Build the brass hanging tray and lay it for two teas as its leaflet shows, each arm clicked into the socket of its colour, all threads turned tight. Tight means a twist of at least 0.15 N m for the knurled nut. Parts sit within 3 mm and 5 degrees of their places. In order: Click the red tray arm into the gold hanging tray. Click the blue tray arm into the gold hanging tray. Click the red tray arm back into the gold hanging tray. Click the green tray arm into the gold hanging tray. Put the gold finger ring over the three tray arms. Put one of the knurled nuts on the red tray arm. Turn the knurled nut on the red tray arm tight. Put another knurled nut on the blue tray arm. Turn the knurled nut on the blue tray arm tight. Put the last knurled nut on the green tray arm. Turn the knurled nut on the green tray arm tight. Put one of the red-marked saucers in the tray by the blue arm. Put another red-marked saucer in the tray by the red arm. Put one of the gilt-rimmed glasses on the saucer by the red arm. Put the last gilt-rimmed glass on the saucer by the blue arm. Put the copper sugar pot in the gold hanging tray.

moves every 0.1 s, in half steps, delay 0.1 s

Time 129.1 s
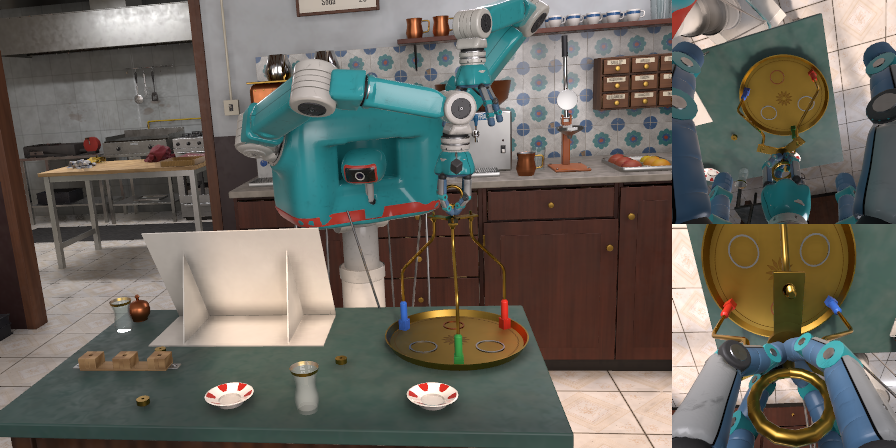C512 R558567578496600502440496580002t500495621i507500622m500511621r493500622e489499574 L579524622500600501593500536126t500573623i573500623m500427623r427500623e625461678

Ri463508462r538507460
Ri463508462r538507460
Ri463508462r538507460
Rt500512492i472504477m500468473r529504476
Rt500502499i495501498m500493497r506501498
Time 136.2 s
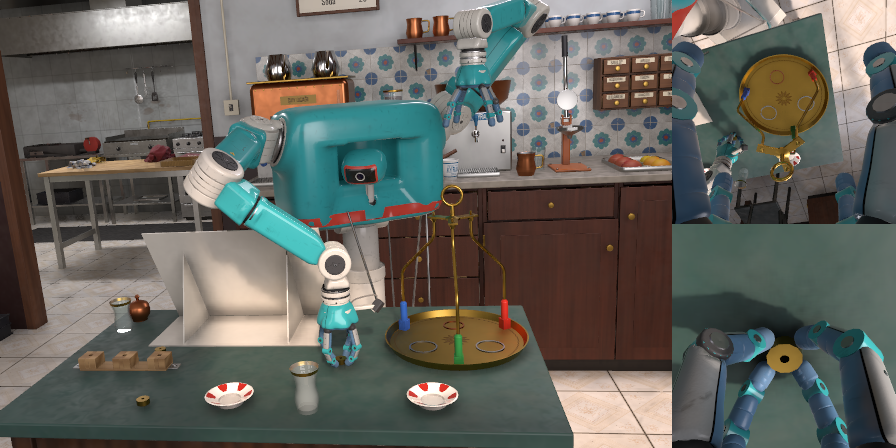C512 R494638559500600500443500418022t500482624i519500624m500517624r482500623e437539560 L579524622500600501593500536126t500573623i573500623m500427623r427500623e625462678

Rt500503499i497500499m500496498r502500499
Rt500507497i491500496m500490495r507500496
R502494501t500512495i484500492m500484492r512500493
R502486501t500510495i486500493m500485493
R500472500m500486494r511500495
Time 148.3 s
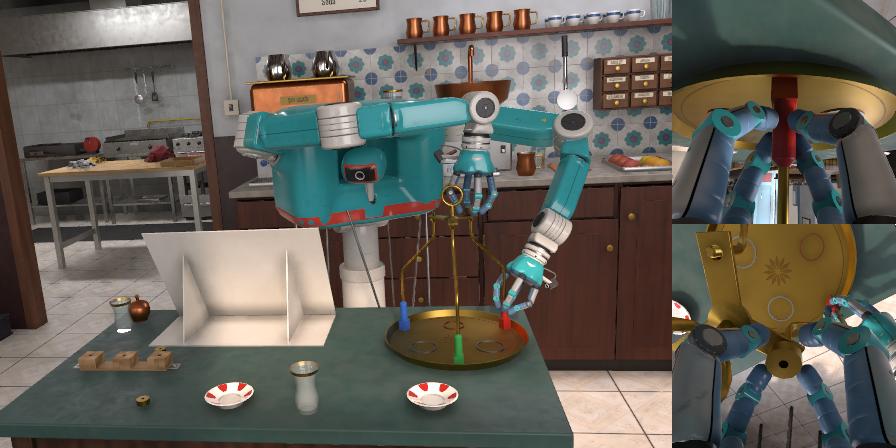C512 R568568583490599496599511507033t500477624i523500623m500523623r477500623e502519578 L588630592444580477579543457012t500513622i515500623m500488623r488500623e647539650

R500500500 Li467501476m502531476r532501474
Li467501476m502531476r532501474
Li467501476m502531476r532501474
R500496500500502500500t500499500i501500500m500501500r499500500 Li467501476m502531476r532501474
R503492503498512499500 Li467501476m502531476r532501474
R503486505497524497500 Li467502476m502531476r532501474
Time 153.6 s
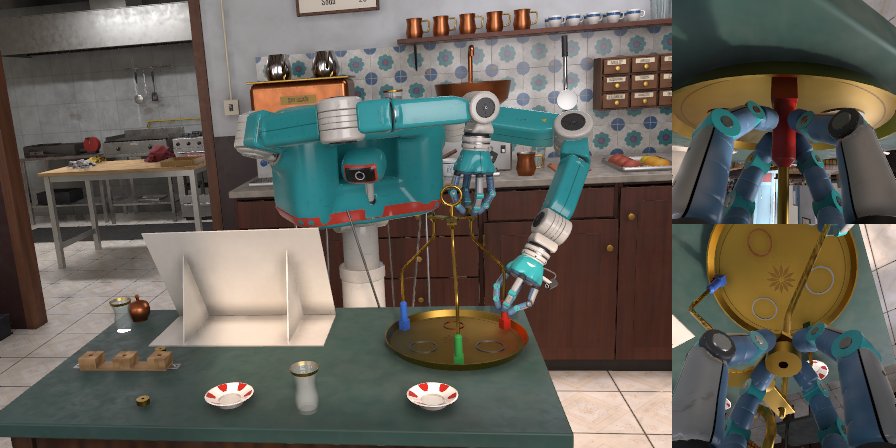C512 R568568583489599496513497401022t500483623i517500623m500518623r482500623e502516579 L588630592444580477579543457012t500513623i515500623m500488623r488500623e647539650

R500498500490602497500t500511495i486500493m500485493r515500492 Lt501479487i467502475m503530477r532502474
R500498500490600497500t500509496i488500494m500488494r512500494 Lt501479487i467502475m503530477r532502474
R500498500494564498500t500502499i496500499m500497499r503500499 Lt501479487i467502475m503530477r532502474
R500498500498516499500t500498501i502500501m500502501r498500501 Lt501479487i467502475m503530477r532502474
R500498500503460503500t500496501i503500501m500504501r496500501 Lt501479487i467502475m503530477r532502474
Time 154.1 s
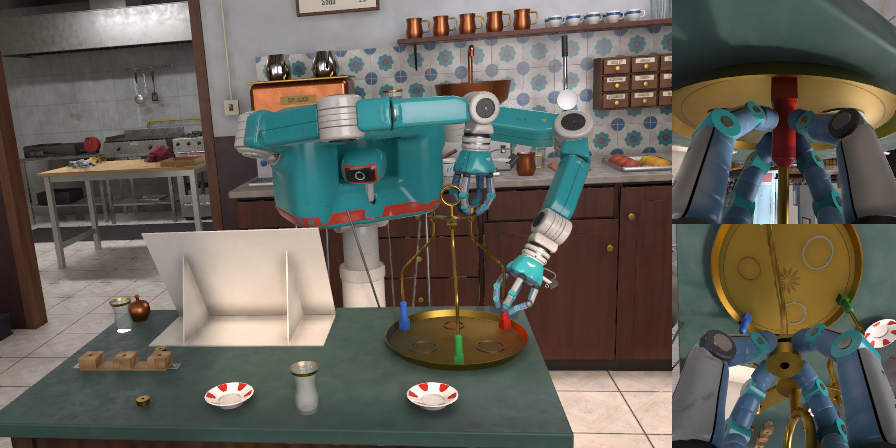C512 R568568584490599496442491419020t500484623i517500622m500517622r484500622e502515579 L588630592444580477579543457012t500513623i515500623m500488623r488500623e647539650

R500498500507416504500t500496500i504500500m500505500r495500500 Lt501479487i467502475m503530477r532502474
R500498500510396503500t500496500i505500500r495500500 Lt501479487i467502475m503530477r532502474
R500498500510400503500t500504500i496500500m500496500r504500500 Lt501479487i467503475m503530477r532502474
R500498500506438502500t500506498i493500498m500493498r507500498 Lt501479487i467503475m503530477r532503474
R500498500503486500500t500504500i497500500m500497500r503500500 Lt501479487i467503475m503530477r532503474
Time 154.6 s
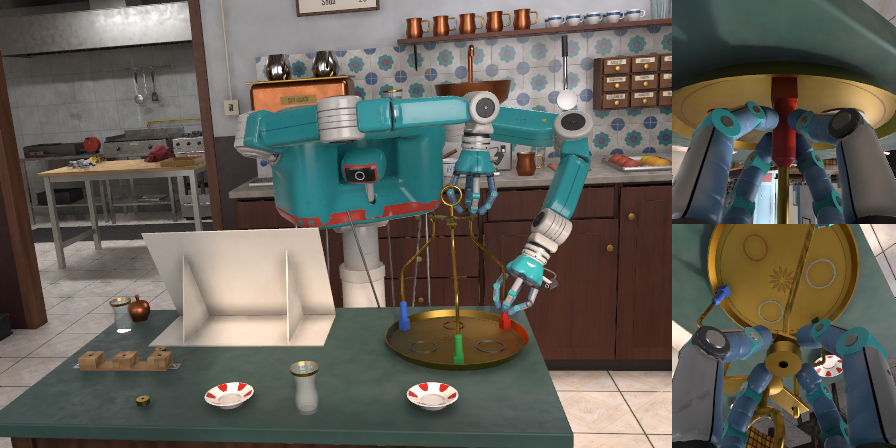C512 R568568583490599496505496400028t500480624i521500623m500521623r479500623e502516579 L588630592444580477579543457012t500513623i515500623m500488623r488500623e647539650

R500498500496540499500t500503499i497500499m500498499r502500499 Lt501479487i467503475m503530477r532503474
R500498500491582498500t500506497i492500496m500492496r508500496 Lt501479487i467503475m503530477r532503474
R500498500490604497500t500511494i485500492m500486493r514500493 Lt501479487i467503475m503530477r532503474
R500498500490600497500t500511494i484500492m500485492r515500492 Lt501479487i467503475m503530477r532503474
R500496500494564498500m500486493r514500493 Lt501479487i467503475m504530477r532503474
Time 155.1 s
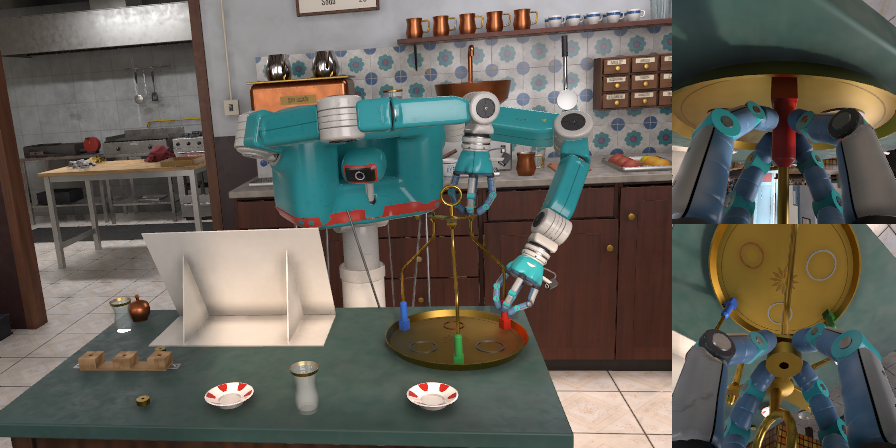C512 R568568583489599496465493406020t500484623i517500622m500517622r484500622e502516579 L588630592444580477579543457012t500513623i515500623m500488623r488500623e647539650

Lt501479487i467503475m504530477r531503474
R500496500498504499500 Lt501479487i467503475m504530477r531503474
Lt501479487i467503475m504530477r531503474
Lt501479487i467503475m504530477r531503474
Lt501479487i467503475m504530477r531503474
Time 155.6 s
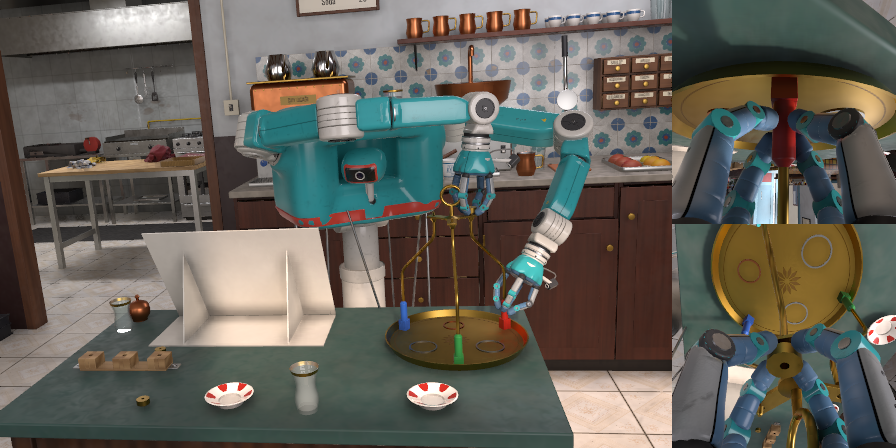C512 R568568583490599496441491420019t500484622i516500622m500517622r484500622e501515578 L588630592444580477579543457012t500513622i515500623m500488623r488500623e647539650

Lt501479486i467503474m504530477r531503474
Lt501479486i467503474m504530477r531503474
R500494500 Lt501479487i467503475m504530477r531503474
Lt501479487i467503474m504530477r531503474
Lt501479487i467503474m504530477r531503474
Lt501479487i467503474m504530477r531503474
Lt501479487i467503474m504530477r531503474
Rt500505498i492500497m500493497r507500497 Lt501479487i467503474m504530477r531503474
Rt500501500i499500500m500499500r501500500 Lt501479487i467503474m504530477r531503474
R502494501502476501500t500499500i501500500m500501500r499500500 Lt501479487i467503474m504530477r531503474
R502496501506434502500t500497500i503500500m500503500r497500500 Lt501479487i467503474m504530477r531503474
R500498500510404503500t500497499i503500499m500503499r497500499 Lt501479487i467503474m504530477r531503474
R499500502512394505500 Lt501479487i467503474m504530477r531503474
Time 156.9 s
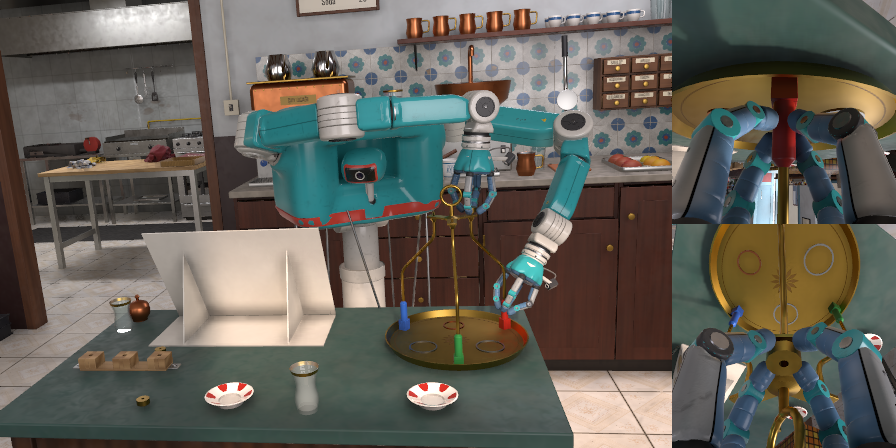C512 R569568583490599496468493405024t500482623i518500623m500519622r481500622e502515579 L588630592444580477579543457012t500513622i515500623m500488623r488500623e647539650

R499500502507416504500t500501500i498500500m500499500r501500500 Lt501479487i467503474m504530477r531503474
R502498501504460501500t500506498i491500497m500492498r508500498 Lt501479488i467503475m504530478r531503475
R500498500500514500500t500503501i497500501m500498501r502500501 Lt501479488i467503475m504530478r531503475
R500498500494564498500t500500501i502500501m500498501r500500501e503504500 Lt501479487i467503474m504530477r531503474
R500498500490596497500t500501500i497500499m500497499r503500499 Lt501479487i467503475m504530478r531503475
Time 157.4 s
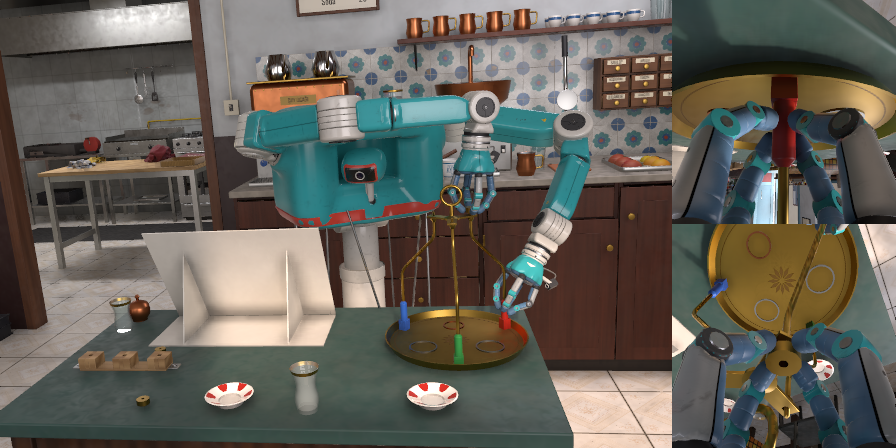C512 R568568584490599496503496400022t500483623i517500623m500518622r482500622e502516579 L588630592444580477579543457012t500513623i515500623m500488623r488500623e647539650

R500500500488606498500t500506496i489500494m500490495r510500495 Lt501479487i467503475m504529478r531503475
R500498500491584498500t500503499i494500498m500495498r505500498 Lt501479487i467503475m504529478r531503475
R502498501496540499500t500500501i501500501m500501501r499500501 Lt501479487i467503475m504529478r531503475
R500498500500486500500t500498501i503500501m500503501r497500501 Lt501479487i467503475m504529478r531503475
R500498500506436502500t500496500i504500500m500504500r496500500 Lt501479487i467503475m504529478r531503475
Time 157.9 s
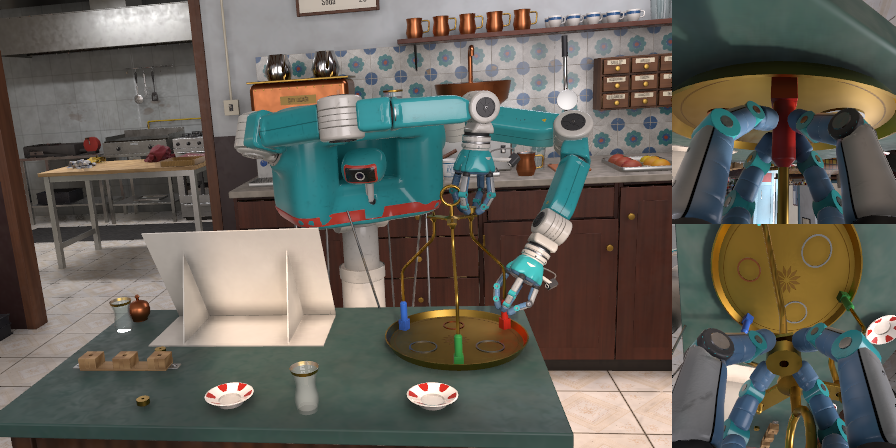C512 R568568583490599496443491419022t500482623i518500623m500518623r482500623e502516579 L588630592444580477579543457012t500513623i515500623m500488623r488500623e647539650

R500498500510406503500t500496500i504500500m500504500r496500500 Lt501479487i467503475m504529478r531503475
R502498501512394505500t500496500 Lt501479487i467503475m504529478r531503475
R499498502509416502500t500505500i496500500m500496500r504500500 Lt501479487i467503475m504529478r531503475
R499498502504460501500t500505500r504500500 Lt501479487i467503475m504529478r531503475
R500498500498514499500t500505500r504500500 Lt501479487i467503475m504529478r531503475
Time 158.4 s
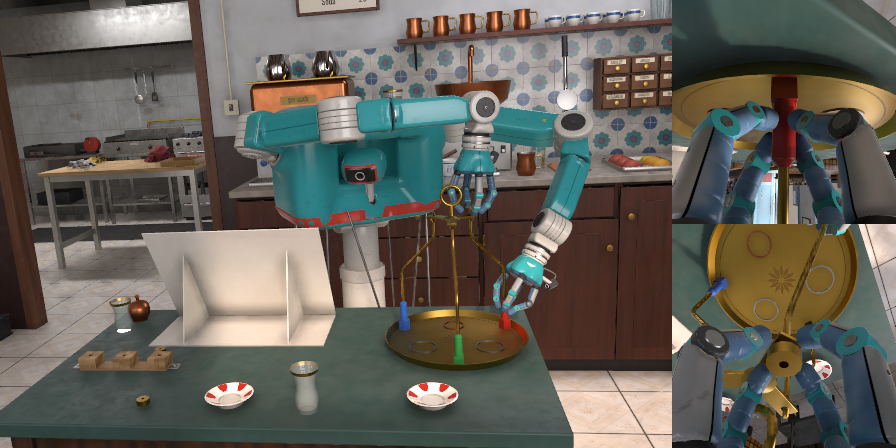C512 R568568584490599496514497401026t500481623i520500623m500520623r480500623e502516579 L588630592444580477579543457012t500513623i515500623m500488623r488500623e647539650

R502498501494564498500t500501500i499500500m500499500r501500500 Lt501479487i467503475m504529478r531503475
R500498500490596497500t500504498i494500497m500494497r505500498 Lt501479487i467503475m504529478r531503475
R500498500490606497500t500508496i489500495m500488494r511500495 Lt501479487i467503475m504529478r531503475
R500498500491584498500t500504499i495500498m500494498r505500498 Lt501479487i467503475m504529478r531503475
R500496500496540499500t500499501i501500501m500501501r499500501 Lt501479487i467503475m504529478r531503475
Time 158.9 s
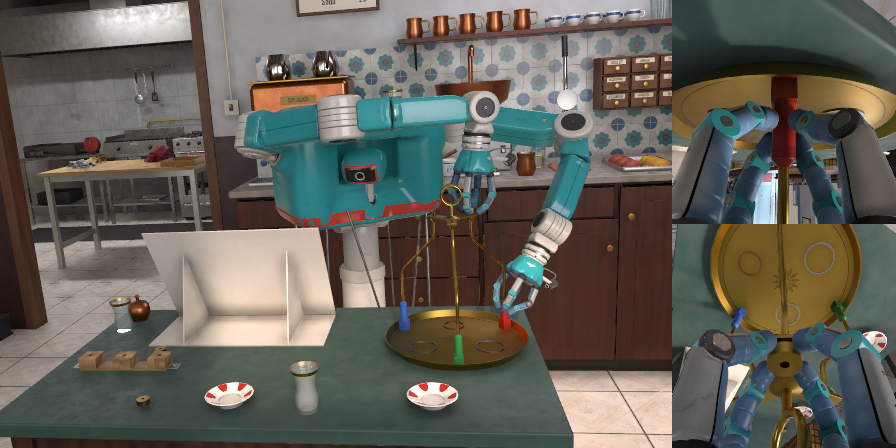C512 R568568584490599496449492414021t500484623i517500623m500518623r483500622e502516579 L588630592444580477579543457012t500513623i515500623m500488623r488500623e647539650

R500496500502486501500t500497501i503500501m500502501r497500501 Lt501479487i467503475m505529478r531503475
R500498500506436502500t500496500i504500500m500503500r496500500 Lt501479487i467503475m505529478r531503475
R500500500509404502500t500495500i504500500m500504500r495500500 Lt501479487i467503475m505529478r531503475
R500498500510394503500r497500500 Lt501479487i467503475m505529478r531503476
R500498500510418503500t500503499i497500499m500496499r502500500 Lt501479487i467503475m505529478r531503476
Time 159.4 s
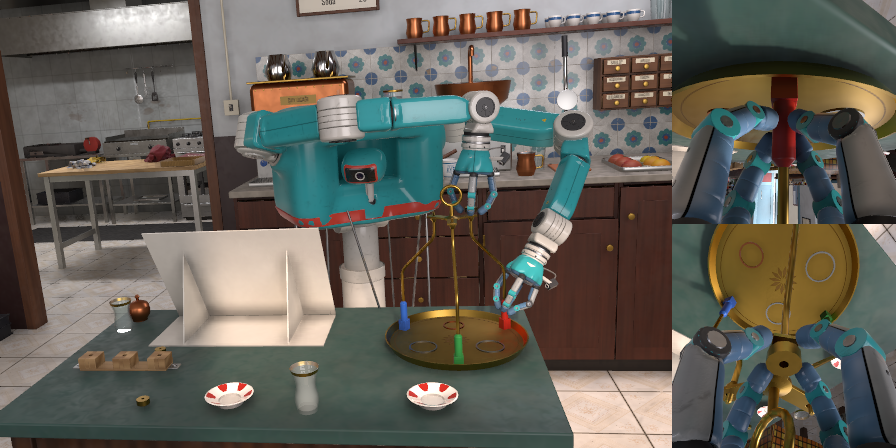C512 R568568584490599496488494401030t500479624i521500623m500522624r478500623e502516579 L588630592444580477579543457012t500513623i515500623m500488623r488500623e647539650

R500498500504460501500t500508497i490500496m500490496r509500497 Lt501479487i467503475m505529478r531503476
R500498500498514499500t500506500i494500500m500494500r505500500 Lt501479487i467503475m505529478r531503476
R500498500493564499500t500501500i499500500m500499500 Lt501479487i467503475m505529478r531503476
R500498500491594498500t500503499i496500498m500495498r505500498 Lt501479487i467503475m505529478r530503476
R500498500490606497500t500508495i489500494m500488493r511500494 Lt501479487i467503475m505529478r530504476
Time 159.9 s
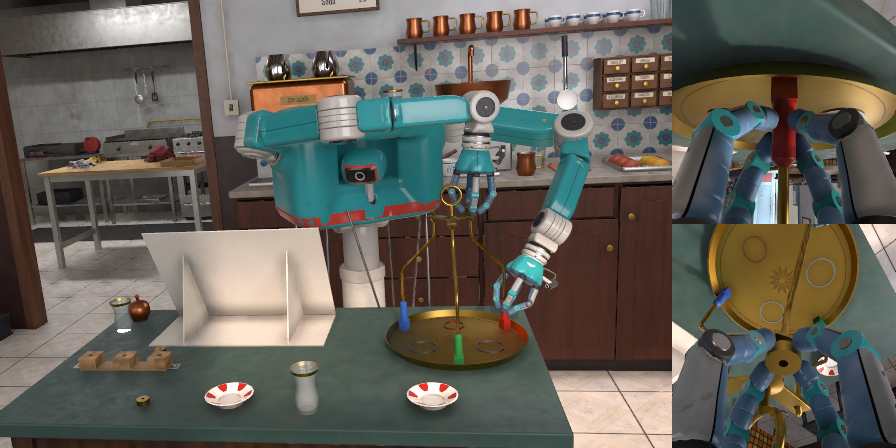C512 R568568583489599496485494401022t500482623i518500623m500518623r482500623e502516579 L588630592444580477579543457012t500513623i515500623m500488623r488500623e647539650

R500498500491584498500t500503499i495500498m500494498r505500498 Lt501479487i467503475m505529478r530504476
R502496501496540499500t500499501i501500501m500502501r498500501 Lt501479487i467503475m505529478r530504476
R500496503500486500500t500497501i503500501m500503501r496500501 Lt501479487i467503475m505529478r530504476
R499498502507436501500t500496501i504500501m500504501r495500501 Lt501479487i467503475m505529478r530504476
R500498500510406503500t500495500i505500500m500505500r495500500 Lt501479487i467504475m505529478r530504476
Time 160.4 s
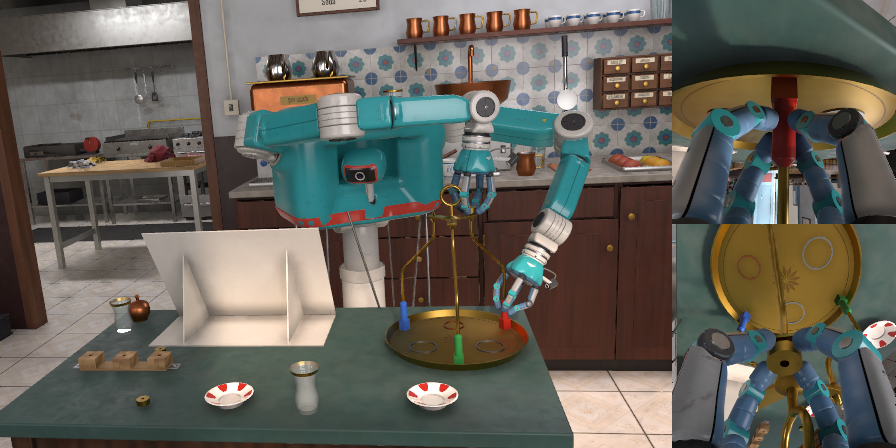C512 R568568584490599496452491413024t500482623i518500623m500519623r481500623e502515579 L588630592444580477579543457012t500513623i515500623m500488623r488500623e647539650

R500498500510394503500t500496500i504500500r497500500 Lt501479487i467504475m505529478r530504476
R502498501509416502500t500503499i498500499m500497499r503500499 Lt501479487i467504475m505529478r530504476
R500498500504460501500t500508498i491500497m500490497r509500497 Lt501479487i467504475m505529478r530504476
R500498500497514500500t500505500i496500500m500495500r505500500 Lt501479487i467504475m505529478r530504476
R500498500493564499500t500503501i497500501m500497501r503500501e500508500 Lt501479487i467504475m505529478r530504476
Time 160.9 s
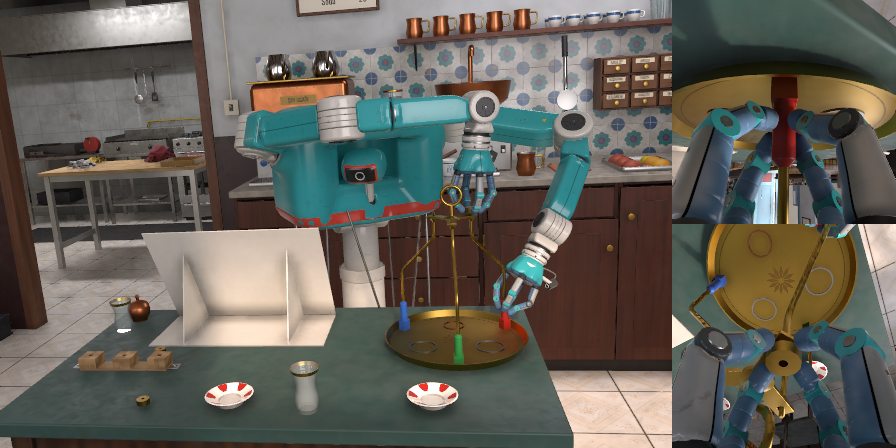C512 R568568584490599496513497401021t500483622i517500622m500517622r482500622e502516579 L588630592444580477579543457012t500513623i515500623m500488623r488500623e647539650

R500498500491596498500t500501499i499500500m500498499r501500499 Lt501479487i467504475m505529478r530504476
R500500500490606497500t500506497i492500496m500491495r508500496 Lt501479487i467504475m505529478r530504476
R500500500490584497500t500510494i486500492m500485491r514500492 L500508503t501479487i467504475m505529478r530504476
R500498500496542499500 Lt501479487i467504475m505529478r530504476
Rm500486493 Lt501479487i467504475m505529478r530504476
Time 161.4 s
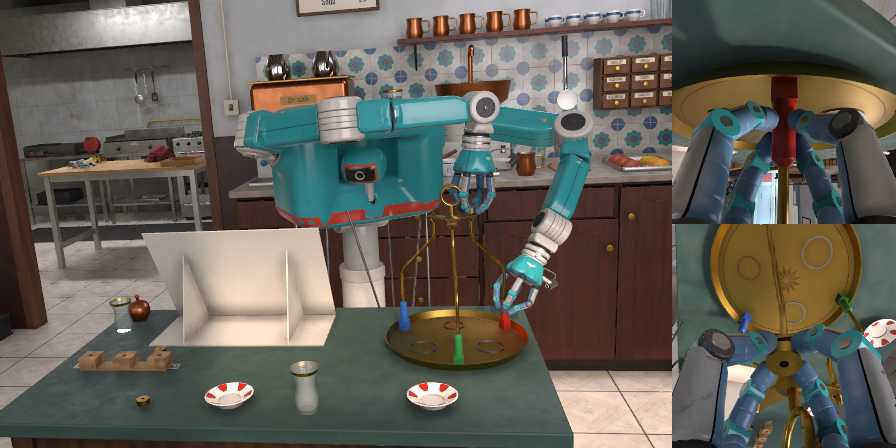C512 R568568583490599496442491419019t500484622i516500622m500516622r484500622e502516579 L588630592444580477579543457012t500513623i515500623m500488623r488500623e647539650

Lt501479487i467504475m505529478r530504476
Lt501479487i467504475m505529479r530504476
Rt500504498i494500497m500493497r506500497 Lt501479487i467504475m505529479r530504476
Rt500499500i499500500m500499500r501500500 Lt501479487i467504475m505529478r530504476
R502496501502474501500t500499500i501500500m500501500r499500500 Lt502479487i467504475m505529478r530504476
R502496501506434502500t500498500i503500500m500503500r497500500 Lt502479487i467504475m505529479r530504476
R502498501509406502500t500498500 Lt502479487i467504475m505529479r530504476
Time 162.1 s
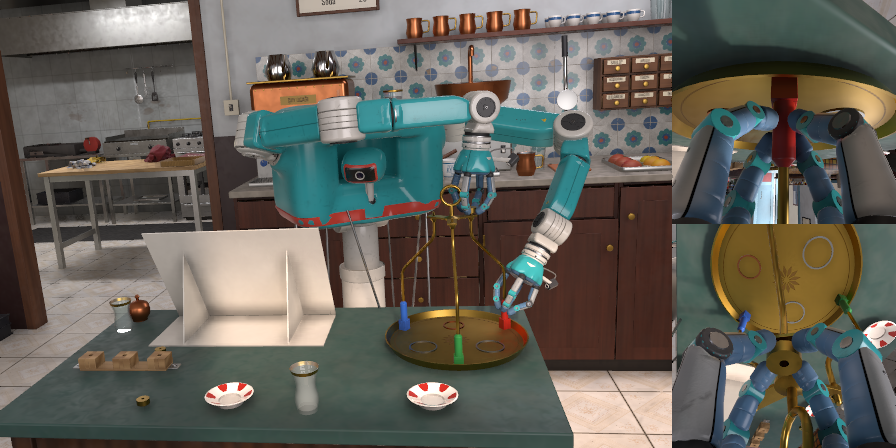C512 R569568584489599496452491413022t500483622i517500622m500518623r482500622e502516579 L588630592444580477579543457012t500513623i515500623m500488623r488500623e647539650

R500500500512394502500 Lt502479487i467504475m505529479r530504476
R500498500509416502500t500502501i498500502m500501501r502500502 Lt502479487i467504475m505529479r530504476
R500498500504460501500t500503501i498500501m500501501r502500501 Lt502479487i467504475m505529479r530504476
R500498500499514502500i497500501r503500501 Lt502479487i467504475m505529479r530504476
R500500500493564499500t500501499i497500499m500496499r503500499 Lt502479487i467504475m505529479r530504476
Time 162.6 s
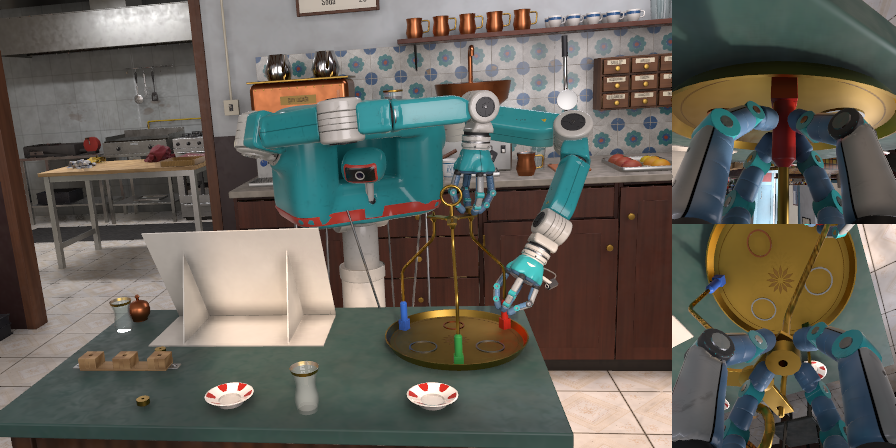C512 R569568584490599496514497401024t500483623i518500623m500521623r481500623e502517578 L588630592444580477579543457012t500513623i515500623m500488623r488500623e647539651

R502500501490596497500t500505497i492500496m500491496r508500496 Lt502479487i467504475m505528479r530504476
R500498500490606497500t500506496i491500495m500489495r509500495 Lt502479487i467504475m505528479r530504476
R500498500493584496500t500503499i496500498m500496498r504500498 Lt502479487i467504475m505528479r530504476
R500496500496540499500t500499501i501500501m500502501r499500501 Lt502479487i467504475m506528479r530504477
R500496500500486500500t500497501i502500501m500504501r497500501 Lt502479487i467504475m506528479r530504477
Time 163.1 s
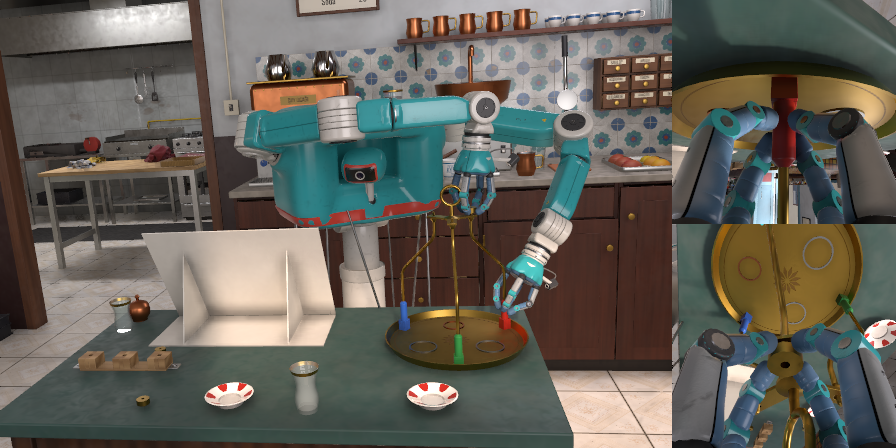C512 R569568584490599496442491419021t500484622i517500622m500518622r483500622e502516579 L588630592444579477579543457012t500513623i515500623m500488623r488500623e647539651

R500498500506436502500t500496501i503500501m500505501r496500501 Lt502479487i467504475m506528479r530504477
R500498500510406503500t500495500i504500500m500505500r495500500 Lt502479487i467504475m506528479r530504476
R500498500510394503500t500496500i504500500m500502500r497500500 Lt502479487i467504475m506528479r530504477
R502498501509416502500t500504500i496500500m500495500r505500500 Lt502479487i467504475m506528479r530504477
R500498500504460501500t500505500m500495500r505500500 Lt502479487i467504475m506528479r530504477
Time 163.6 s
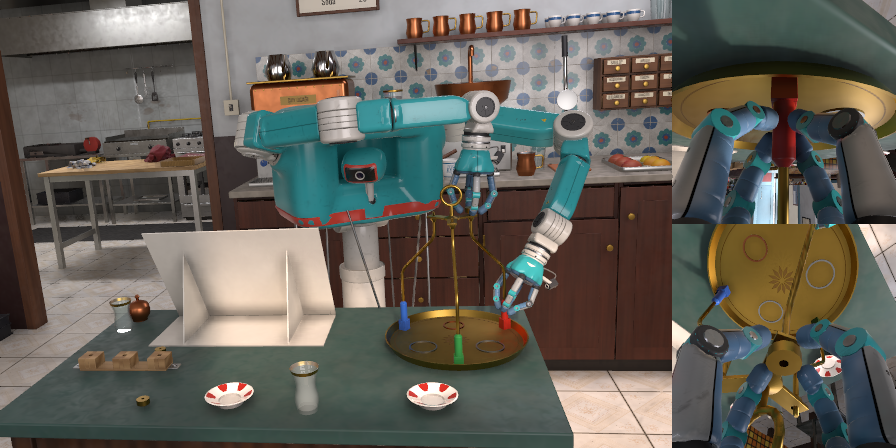C512 R568568584490599495505496400032t500478623i521500623m500523623r478500623e502516579 L588630592444579477579543457012t500513623i515500623m500488623r488500623e647539651

R500498500500514500500t500505500m500495500r505500500 Lt502479487i467504475m506528479r530504477
R500498500493564499500t500501499i498500499m500498499r502500499 Lt502479487i467504475m506528479r530504477
R502498501490596497500t500504498i493500496m500494497r507500497 Lt502479487i467504475m506528479r530504477
R500498500490606497500t500508496i487500493m500489494r512500494 Lt502479487i467504475m506528479r530504477
R500498500491584498500t500504499i494500498m500494498r506500498 Lt502479487i467504475m506528479r530504477
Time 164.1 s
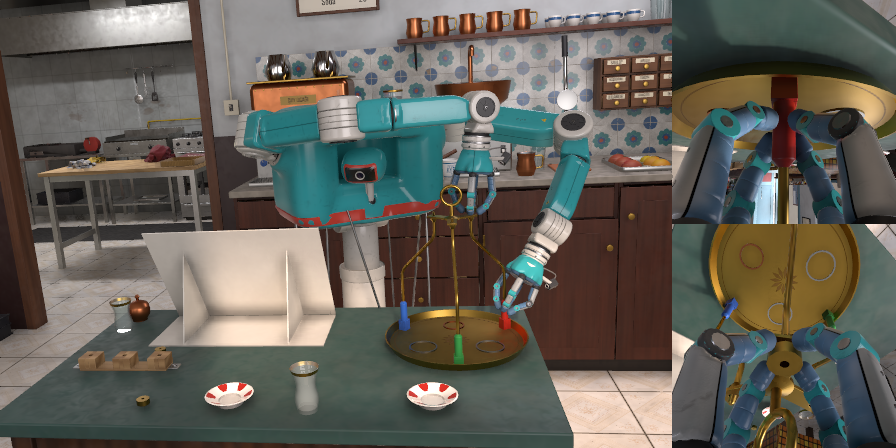C512 R569568584490599496465493407022t500483623i517500623m500519623r482500623e502516579 L588630592444579477579543457012t500513623i515500623m500488623r488500623e647539650

R500498500496540499500t500499501i501500501m500501501r499500501 Lt502479487i467504475m506528479r530504477
R500496500500486500500t500497501i503500501m500503501r497500501 Lt502479487i467504475m506528479r530504477
R500498500506436502500t500496500i504500500m500503500r496500500 Lt502479487i467504475m506528479r530504477
R500498500510404503500t500495500i505500500m500504500r495500500 Lt502479487i467504475m506528479r530504477
R500500500512394505500t500496500i505500500m500502500 Lt502479487i467504475m506528479r530504477
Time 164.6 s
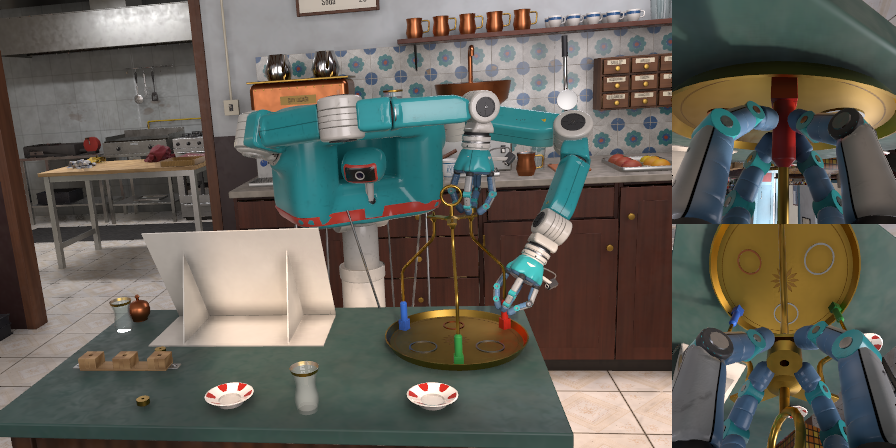C512 R568568584490599496468493405027t500481623i520500624m500521623r480500624e502516579 L588630592444580477579543457012t500513623i515500623m500488623r488500623e647539650

R500498500509418502500t500502499i497500499m500498499r503500499 Lt502479487i467504475m506528479r530504477
R502498501504460501500t500507498i490500497m500492497r509500497 Lt502479487i467504475m506528479r529504477
R500498500498514499500t500503500i495500500m500496500r504500500 Lt502479487i467504475m506528479r529504477
R500498500494564498500t500503500i497500500m500497500r504500500 Lt502479487i467504475m506528479r529504477
R500498500490594497500t500501500i497500499m500498500r503500499 Lt502479487i467504475m506528479r529505477
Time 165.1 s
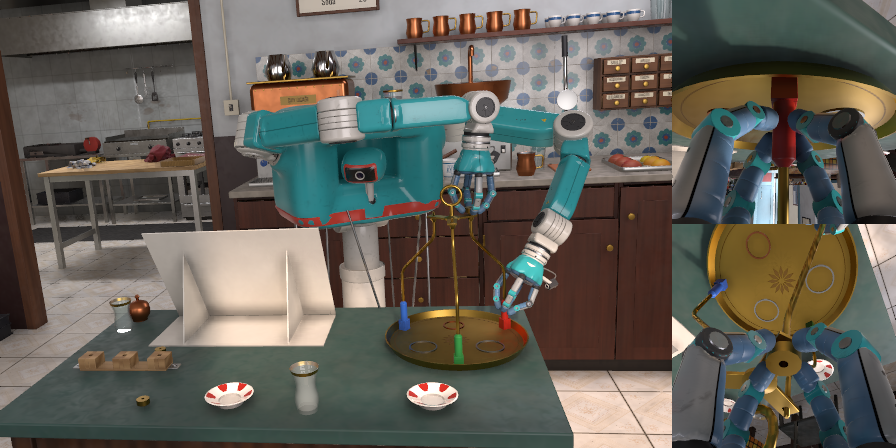C512 R568568584490599496502496400024t500482623i518500623m500519623r481500623e502516579 L588630592444579477579543457012t500513623i515500623m500488623r488500623e647539651

R500498500488606498500t500505497i490500495m500492496r509500495 Lt502479487i467504475m506528479r529505477
R502498501491584498500t500504498i492500496m500493497r507500496 Lt502479487i467504475m506528479r529505477
R502498501496540499500t500500499i498500498m500498498r502500498 Lt502479487i467504475m506528479r529505477
R500496500503486500500t500495501i504500500m500504501r496500501 Lt502479487i467504475m506528479r529505477
R500496500507436501500t500494501i506500501m500505501r494500501 Lt502479487i467504475m506528479r529505477
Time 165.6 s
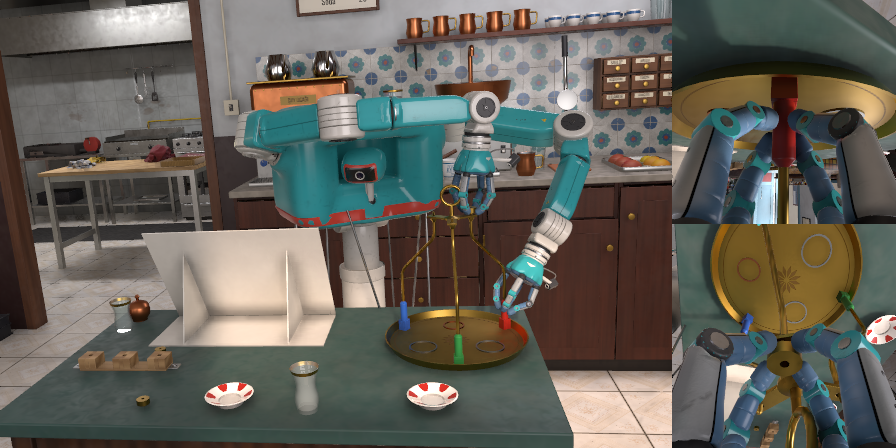C512 R568568584489599496443491419021t500483622i517500622m500518622r483500622e502515579 L588630592444580477579543457012t500513623i515500623m500488623r488500623e647539651

R502498501509406502500t500494501i506500501m500505501r494500501 Lt502479487i467504475m506528479r529505477
R502500501510394503500t500497501r496500501 Lt502479487i467504475m506528479r529505477
R500498500507416504500t500504500i496500500m500496500r504500500 Lt502479487i467504475m506528479r529505477
R500498500504460501500i495500500m500496500r505500500 Lt502479487i467504475m506528479r529505477
R500498500500514500500t500505500i495500500m500495500r505500500 Lt502479487i467504475m506528479r529505477
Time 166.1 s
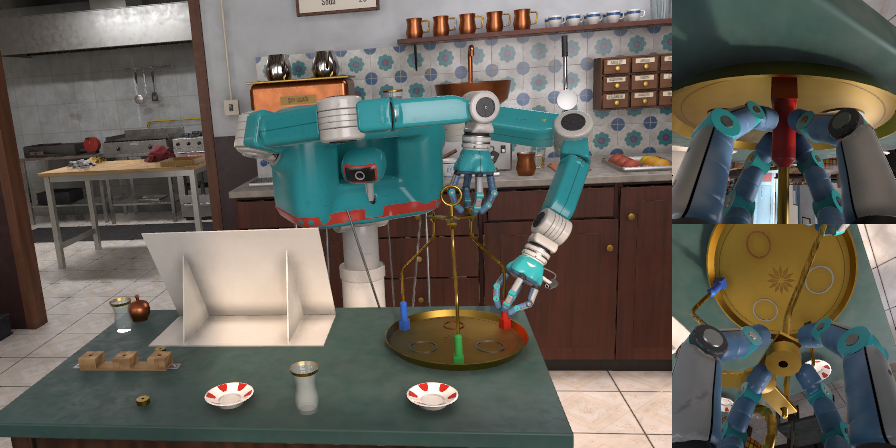C512 R569568584490599496514497401028t500479623i521500623m500521623r479500623e502516579 L588630592444579477579543457012t500513623i515500623m500488623r488500623e647539651

R500498500494564498500t500501500i498500500m500499500r501500500 Lt502479487i467505475m506528479r529505477
R500498500490596497500t500504498i493500497m500494497r507500497 Lt502479487i467505475m506528479r529505477
R500498500488606498500t500507497i489500495m500489495r512500495e502504501 Lt502479487i467505475m506528479r529505477
R500498500491584498500t500506497i490500495m500490495r510500495 Lt502479487i467505475m506528479r529505477
R502498501496542499500t500506497i490500495m500490496r510500495 Lt502479487i467505475m506528479r529505477
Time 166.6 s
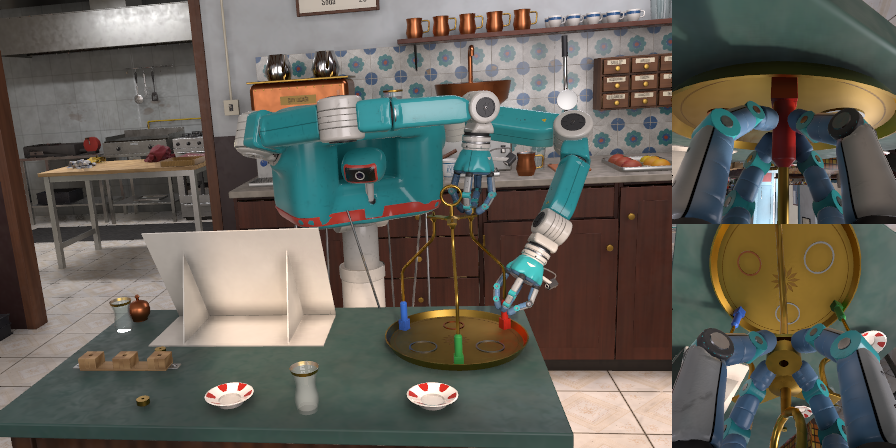C512 R568568583489599496449491414020t500484622i516500622m500517622r483500622e502516579 L588630592444579477579543457012t500513623i515500623m500488623r488500623e647539651

L500506503t502479487i467505475m506528479r529505477
Rr509500496 Lt502479487i467505475m506528479r529505477
Lt502479487i467505475m506528479r529505477
Lt502479487i467505475m506528479r529505477
Rt500504498i493500497m500492497r507500497 L500508503t502479487i467505475m507528479r529505477
Rt500501499i497500499m500497499r503500499 Lt502479487i467505475m507528479r529505477
R502498501500492500500t500499500i501500500m500501500r499500500 Lt502479487i467505475m507528479r529505477
R502498501504456501500t500498500i502500500m500502500r498500500 Lt502479487i467505475m507528479r529505477
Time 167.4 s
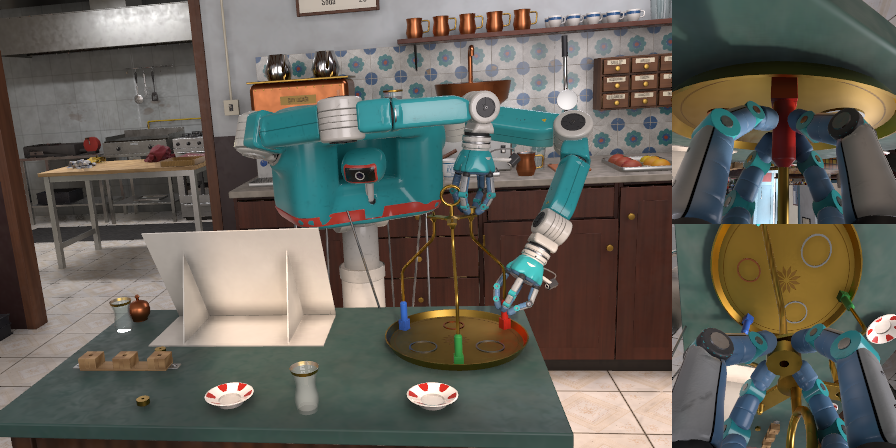C512 R569568583490599496441490420021t500483622i517500623m500517623r483500623e502516579 L588630592444580477579543457012t500513623i515500623m500488623r488500623e647539651

R502498501509416502500t500497500i503500500m500503500r497500500 Lt502479487i467505475m507528479r529505477
R500498500510396503500 Lt502479487i467505475m507528479r529505477
R500498500510400503500t500502501i497500500 Lt502479487i467505475m507528479r529505477
R500498500507438504500t500502501 Lt502479487i467505475m507528479r529505477
R500498500502486501500t500503501 Lt502479487i467505475m507528479r529505477
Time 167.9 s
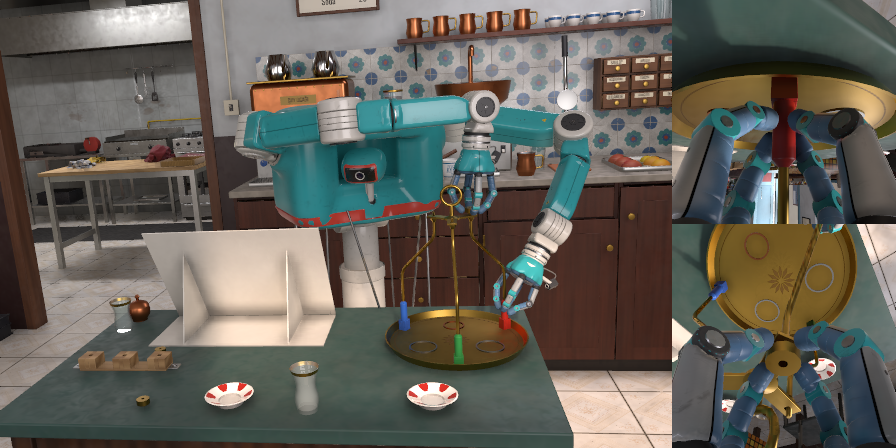C512 R569568584490599496512497401025t500482623i518500623m500520623r480500623e502517579 L588630592444579477579543457012t500513623i515500623m500488623r488500623e647539651

R500498500496542499500t500501499i497500499m500496499r504500499 Lt502479487i467505475m507528480r529505478
R500498500491584498500t500505497i492500496m500490496r510500496 Lt502479487i467505475m507528480r529505478
R500498500490602497500t500503498i494500497m500492497r508500497 Lt502479487i467505475m507527480r529505478
R500498500490598497500t500502499i496500498m500496498r504500498 Lt502479487i467505475m507527480r529505478
R500498500494562498500t500500501i499500500m500499500r501500500 Lt502479487i467505475m507527480r529505478
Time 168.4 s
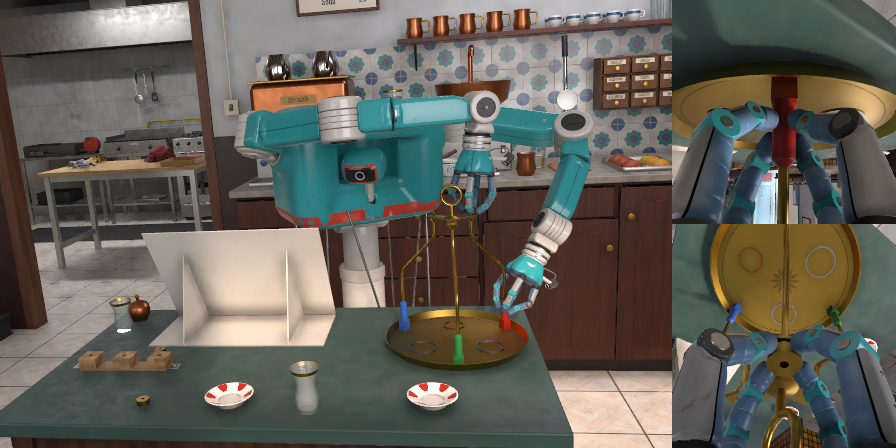C512 R569568584490599496457492410020t500484622i516500622m500518622r482500622e502516579 L588630592444579477579543457012t500513623i515500623m500488623r488500623e647539651

R500498500498516499500t500498500i501500500m500502500r498500500 Lt502479487i467505475m507527480r529505478
R500498500504460501500t500497500i503500500m500503500r496500500 Lt502479487i467505475m507527480r529505478
R500498500507418504500t500496500i503500500m500504500r496500500 Lt502479487i467505475m507527480r529505478
R500498500510398503500m500502500 Lt502479487i467505475m507527480r529505478
R500498500510400503500t500502501i497500501m500498501r502500501 Lt502479487i467505475m507527480r529505478
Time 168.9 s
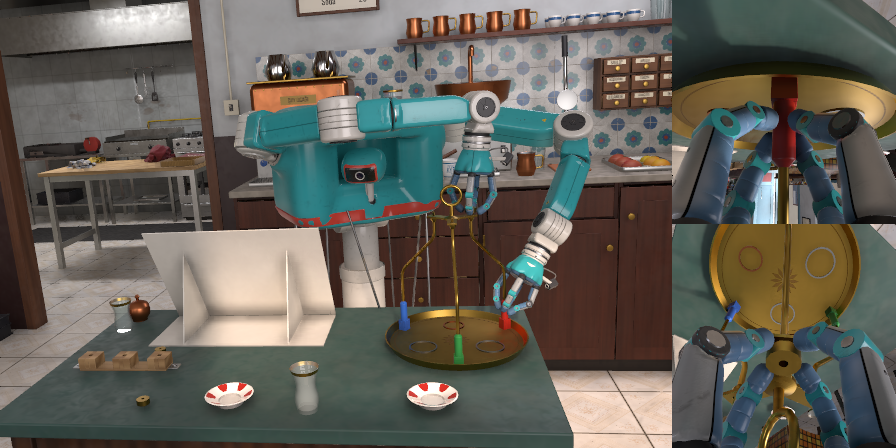C512 R569568583490599496477494403027t500480622i519500623m500521622r479500622e502516579 L588630592444579477579543457012t500513623i515500623m500488623r488500623e647539651

R500498500506436502500 Lt502479487i467505475m507527480r529505478
R502498501502484501500t500504501m500497501 Lt502479487i467505475m507527480r529505478
R502498501496542499500m500496500r504500500 Lt502479487i467505475m507527480r529505478
R500498500491584498500t500502499i495500498m500497499r503500499 Lt502479487i467505475m507527480r529505478
R500498500490602497500t500505496i490500495m500492496r508500496 Lt502479487i467505475m507527480r529505478
